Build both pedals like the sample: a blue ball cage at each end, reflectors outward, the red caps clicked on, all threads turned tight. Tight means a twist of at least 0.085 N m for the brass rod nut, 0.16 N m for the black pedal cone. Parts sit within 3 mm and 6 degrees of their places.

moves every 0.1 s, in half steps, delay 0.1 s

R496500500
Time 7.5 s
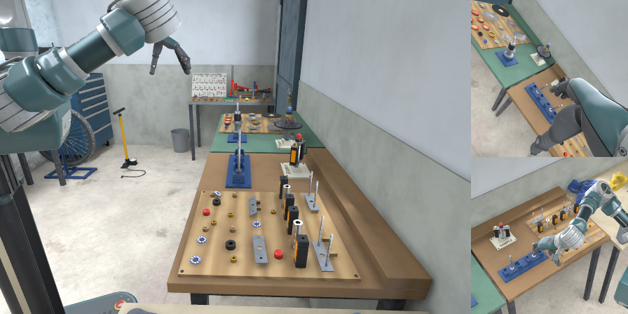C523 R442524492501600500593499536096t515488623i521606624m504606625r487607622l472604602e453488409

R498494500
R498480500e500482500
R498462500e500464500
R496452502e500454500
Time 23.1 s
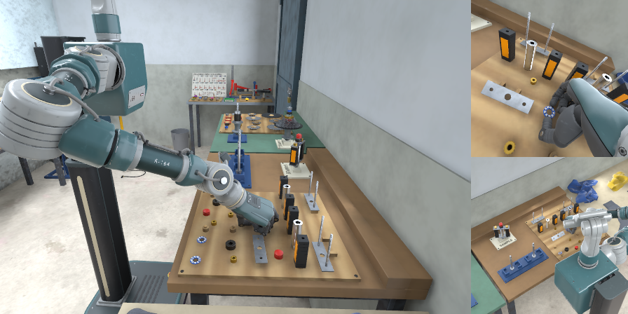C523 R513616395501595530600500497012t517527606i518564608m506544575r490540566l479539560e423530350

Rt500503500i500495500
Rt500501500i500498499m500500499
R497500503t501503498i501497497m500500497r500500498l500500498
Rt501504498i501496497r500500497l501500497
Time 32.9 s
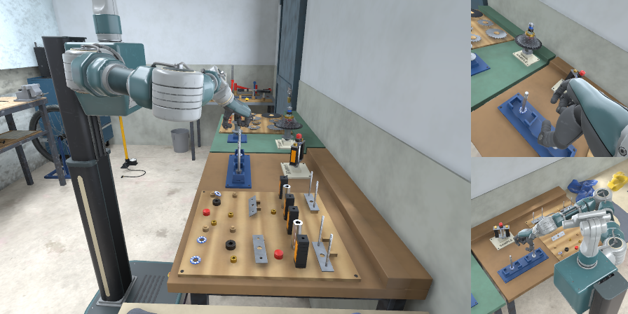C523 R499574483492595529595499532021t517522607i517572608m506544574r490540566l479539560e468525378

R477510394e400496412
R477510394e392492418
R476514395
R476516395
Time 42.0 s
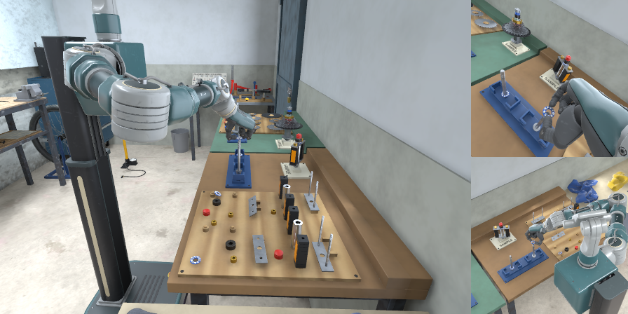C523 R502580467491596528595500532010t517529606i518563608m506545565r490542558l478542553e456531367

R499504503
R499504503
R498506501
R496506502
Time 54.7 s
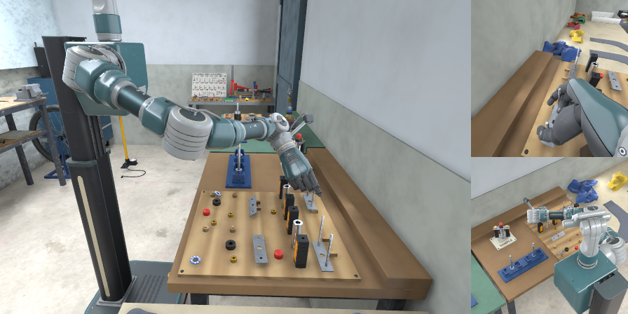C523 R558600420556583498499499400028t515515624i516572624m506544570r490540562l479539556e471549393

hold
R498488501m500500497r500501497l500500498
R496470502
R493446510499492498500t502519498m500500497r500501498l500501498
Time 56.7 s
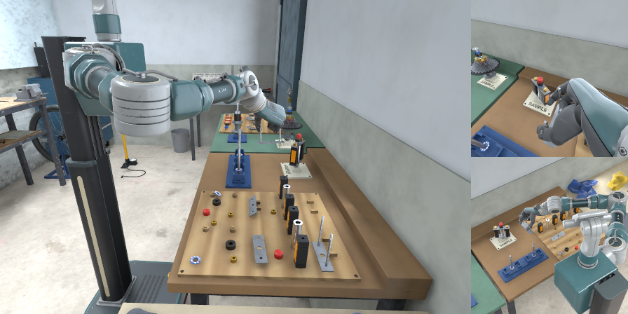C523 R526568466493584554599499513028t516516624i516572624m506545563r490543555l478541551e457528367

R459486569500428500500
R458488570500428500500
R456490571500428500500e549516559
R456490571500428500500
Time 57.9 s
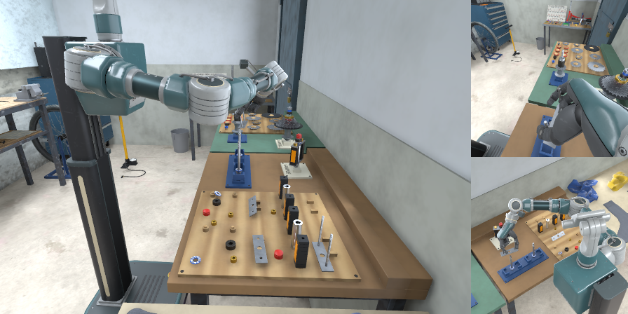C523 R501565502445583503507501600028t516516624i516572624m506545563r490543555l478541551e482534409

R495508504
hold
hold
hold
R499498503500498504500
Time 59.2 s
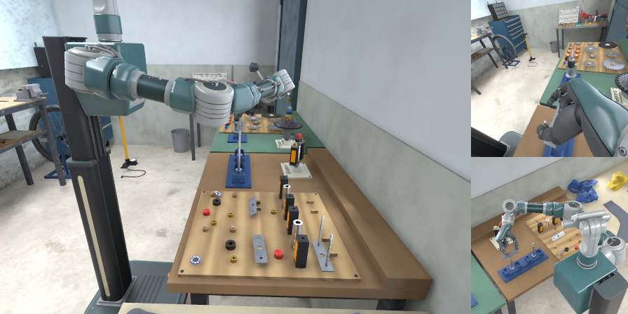C523 R500566503431573498499502600028t516516624i516572624m506545563r490543555l478541551e483537418

hold
R496500502500498500500
R495500503499494498500
R495504503499492498500
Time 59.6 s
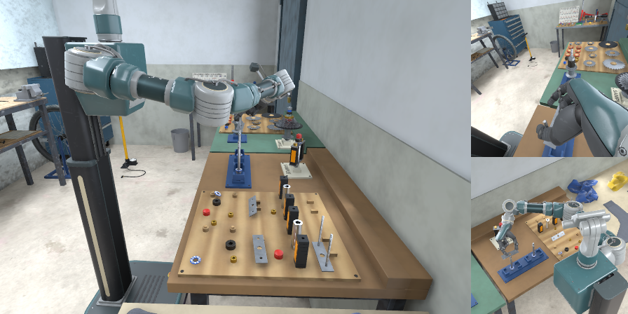C523 R500566502431572498499502600028t517516623i515573624m506545562r490543555l478541551e483537418

R495508504497494499500
R497510503
R496508502
R498506501
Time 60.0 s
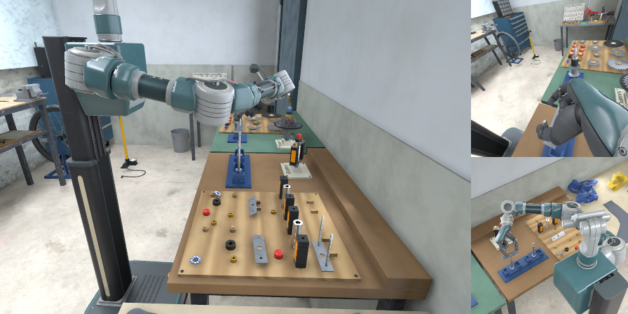C523 R500568503432573494495503600028t517516623i515573624m506545562r490543555l478541551e483537420

R498506501
R498506501t500518498i501488499
R496508502
R497508503
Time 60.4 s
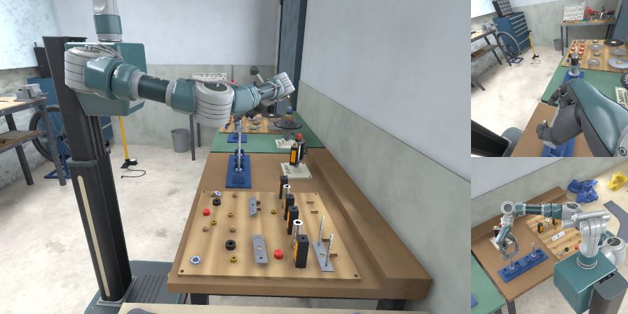C523 R500569502432573494495503600028t517516623i515573624m506545562r490543555l478541551e483538420

R497506503
hold
R498500501
hold
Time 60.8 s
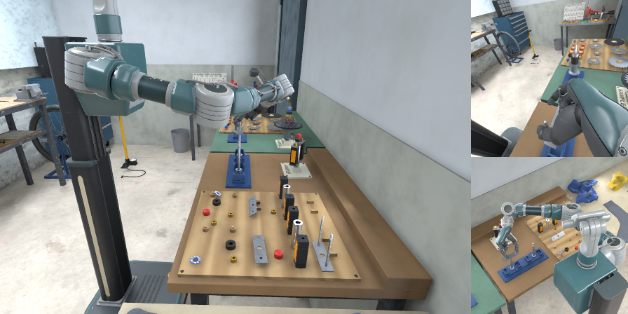C523 R500571502432573494495503600029t515516624i515573624m506545562r490543555l478541551e483539420

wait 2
R499514503
R499532503e499508507
R496548502
R496556502
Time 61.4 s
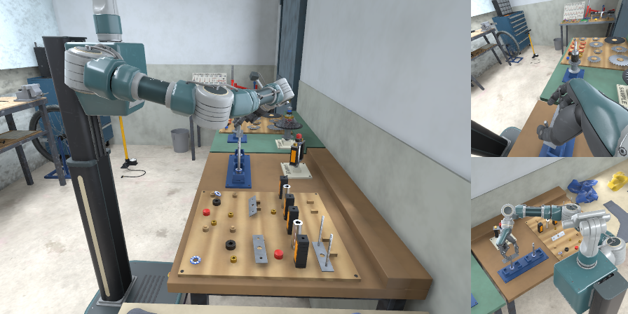C523 R500575503432573494495503600029t515516624i515574624m506545562r490543555l478541551e483540420

R496560502
R498560501
R498558501
R498554501
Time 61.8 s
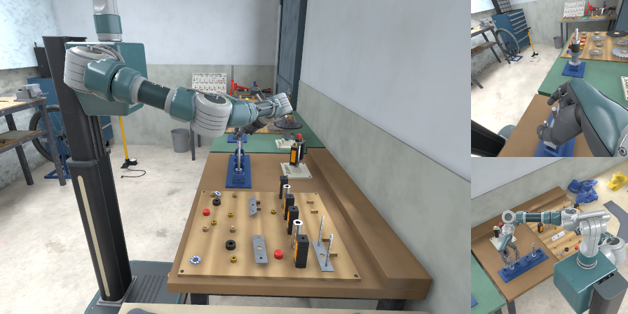C523 R500587502432573494495503600029t515516624i515573624m506545562r490543555l478541551e481546422

R499540503501500497500
R499528503
R496512502
R496504502
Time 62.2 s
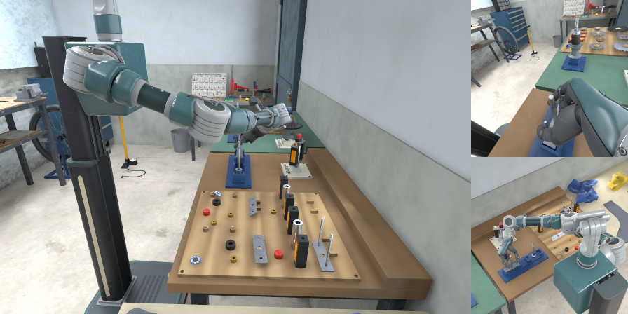C523 R500595502432573494495503600029t516515624i515573624m506545562r490543555l478541551e480550424

hold
hold
R498502501500498500500t500514498i501490499
Rt500505500i500497500
Rt500499500i500501500
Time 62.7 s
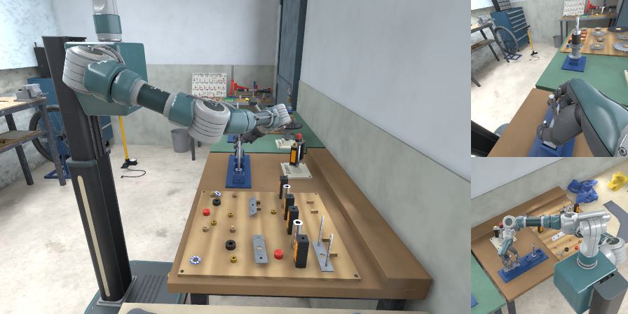C523 R500595502432574494494502600029t516515624i516573624m506545562r490543555l478541551e480550424

Ri500501500
R498498501t500499500i500501500
Rt500499500i500501500
Rt500496500i500507500m500500502r500499502l500499501
Rt500490501i499514501m500499506
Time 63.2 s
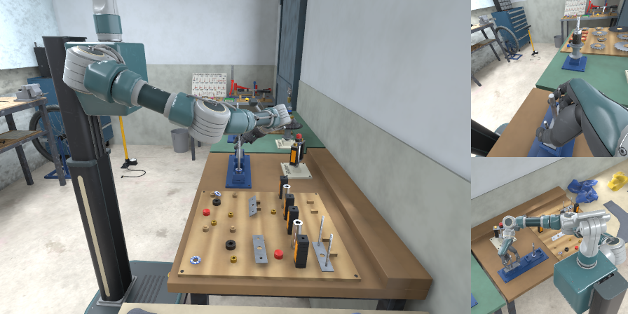C523 R500595502432573494494503600034t515512624i516577624m506545562r490543555l478541551e480550424

Rt500490501i500514501m500498507r500500505l500499504
Rt500496500i500506500m500499507r500499504l501499504
Rt500501500m500500506r500499507l501499506
Ri500499500
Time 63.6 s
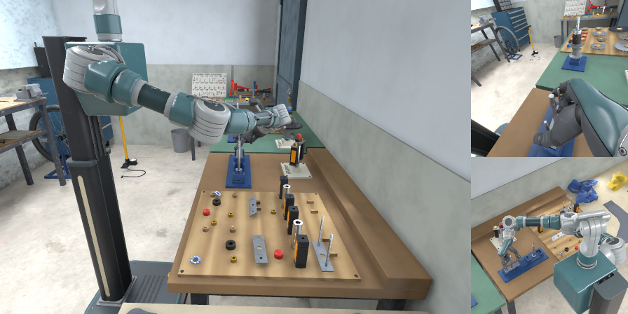C523 R500595502432573494494503600050t515502624i515591625m506543570r490542560l478540554e480550424

R496490502r500499503l501500504e504490500
R496474502r500500502e507482497
R498454501
R498438501
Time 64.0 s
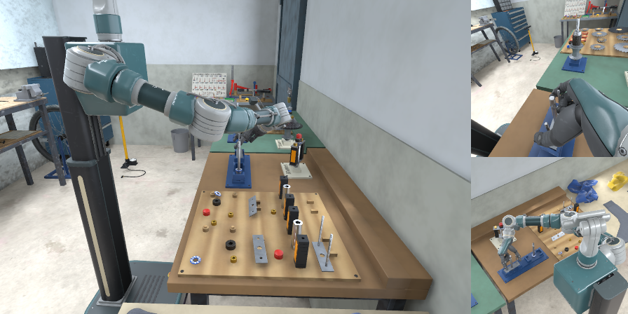C523 R500593502432573494494503600048t515504624i515590625m506543574r490540565l479539559e481548423

R498438501
R497450503
R497470503
R499486503
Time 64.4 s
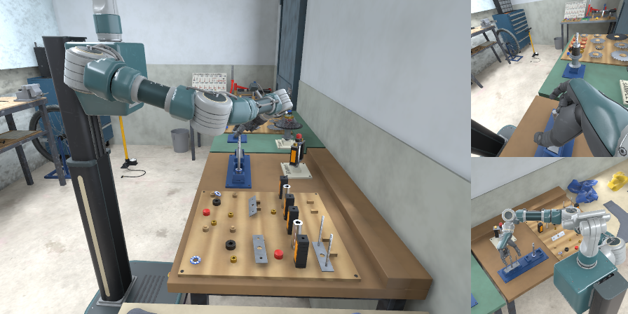C523 R500582502432574494494503600048t515504624i515590625m506543574r490541566l479539560e482544421

R498496501m500500501
hold
hold
R498482496t500505500i500494500
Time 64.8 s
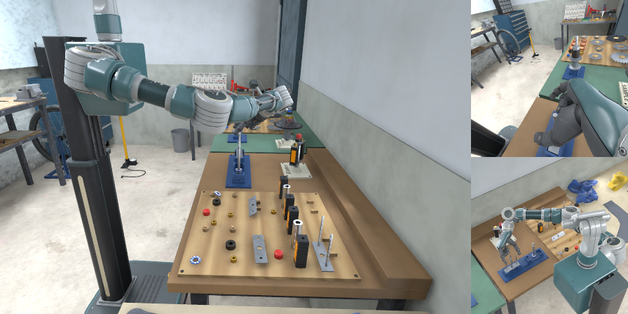C523 R500580502432573494494502600048t515504624i515590625m506543574r490541566l479539560e482543421

R501462488500504500500t500511500i500488500e502480481
R506446466500510496500t500511500i500488500e501470453
R512444444501516493500t500510500i500488500e493470428
R518448419500522491500t500509500i500495500e481472405
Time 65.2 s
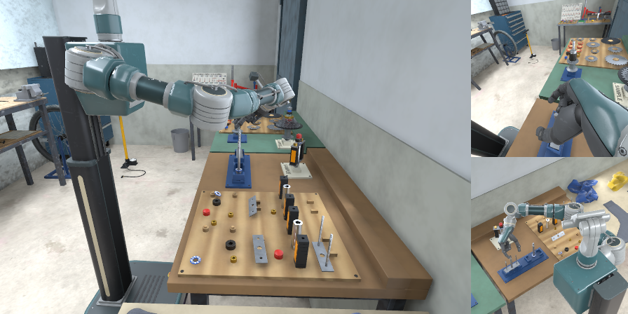C523 R501572498434575497498503600032t515514625i515578625m506543575r490541566l479539560e482540416

R522458404499526489500t500508500i500495500
R525468396499528487500t500500499i500496500m500500499
R526478393499530487500t501507498i501487498m500500498r500500498l500500498
R526486393497530488500t500501500i500499500m500501500r500499500l500499500e451482408
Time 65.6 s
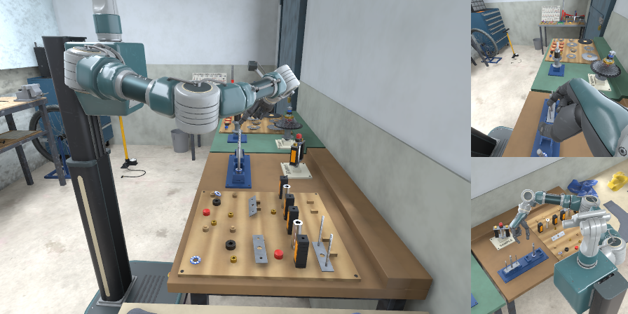C523 R506564478441580509518502598021t515521624i516571625m506543574r490541566l479539560e477535395

R525492396497530488500t500509499i500493499m500500499r500500499l500500499
R525494396496530486500t499499501i499505501m500500501r500500501l500500501
R524498394494530487500
R526500393494530487500
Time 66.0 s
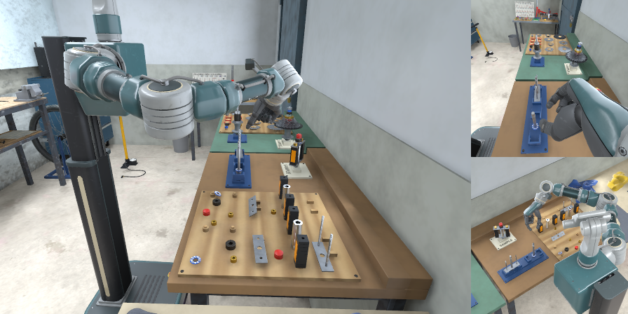C523 R512563456452585519539501592015t515526624i515567625m506543574r490540565l478539559e465532377

R525504396493528490500e444488446
R525506396493528490500e444486451
R525508396492530488500e444490455
R525512396490530489500e450496464
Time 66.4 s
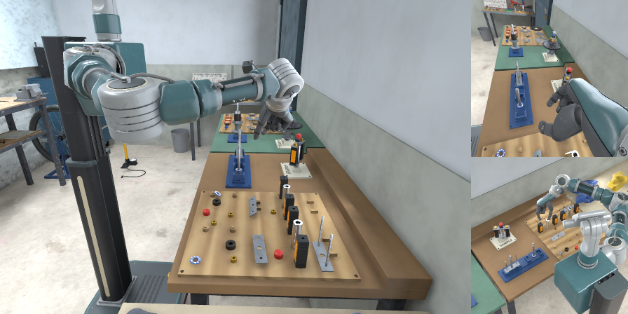C523 R518564434463590525558501582018t515524624i515570626m506544574r490540566l478539560e453529365

R525514396491530491500e455496470
R526516398491530491500e457496474
R524520399490528489500e460496476
R524522399489528490500
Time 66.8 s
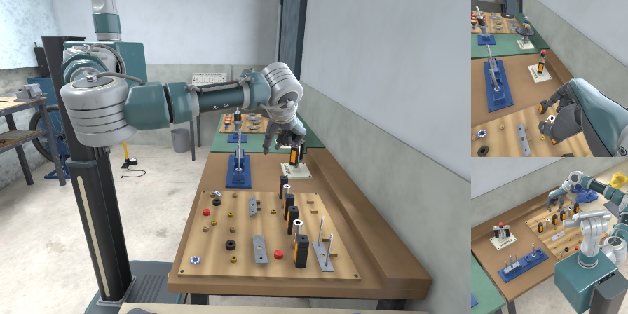C523 R524567412475593526574501567018t515524624i515570626m506544574r490540566l478539560e443528358

R525526401490530492500
R524532403489530494500
R523538406489528494500
R521548413489526494500
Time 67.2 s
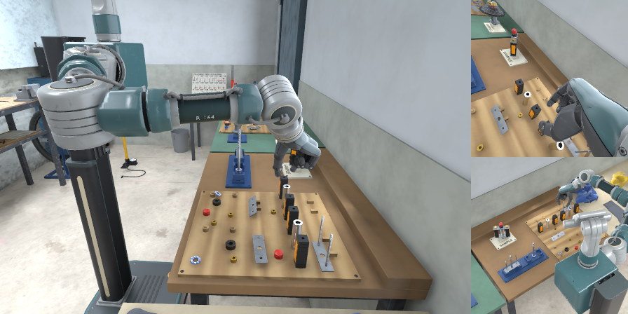C523 R530573390485596523586501551018t515524624i515570626m506544574r490540566l478539560e437528354

R519556421490522493500
R513562443493516494500e498512501
R510558465494512496500
R504548485
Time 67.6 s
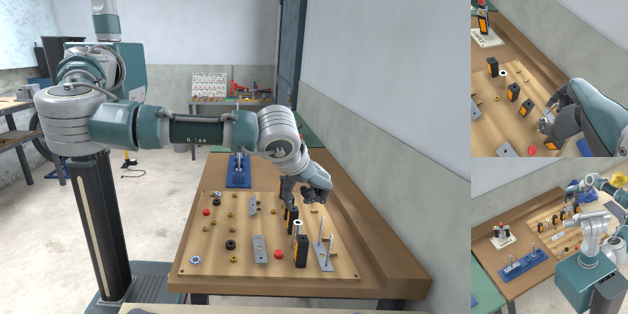C523 R534586375492598519593500538018t515524624i515570626m506544574r490540566l478539560e435531354

R500536496
R498518501
hold
hold
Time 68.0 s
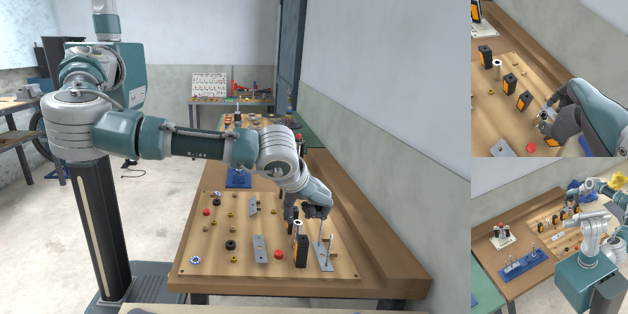C523 R534592373493598518593500536018t515524624i515570626m506544574r490540566l478539560e435533355

hold
hold
hold
R497496503
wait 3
R497502503
R496506502
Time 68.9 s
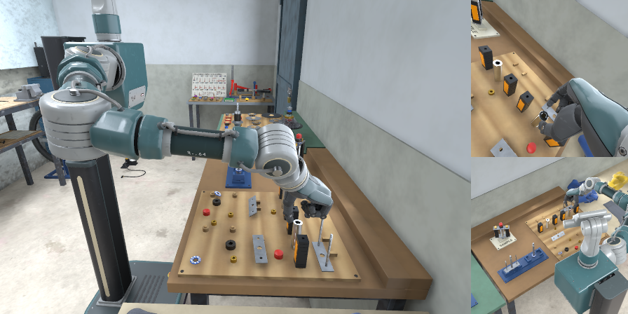C523 R534592374493598518593500536018t515524624i515570626m506544574r490540566l478539560e435533354

R496510502
R499510503
R497510503
R497510503
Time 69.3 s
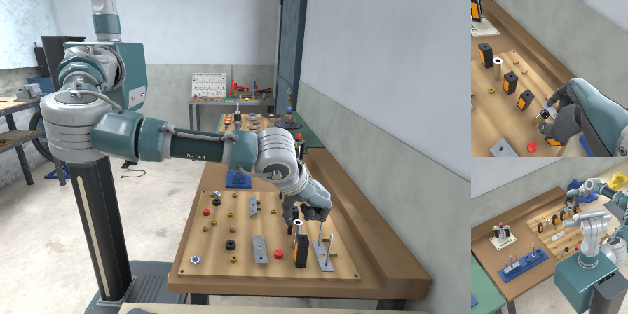C523 R534594373493598518593500536018t515524624i515570626m506544574r490540566l478539560e435534355

R497510503
R499510503
R499510503
R499510503
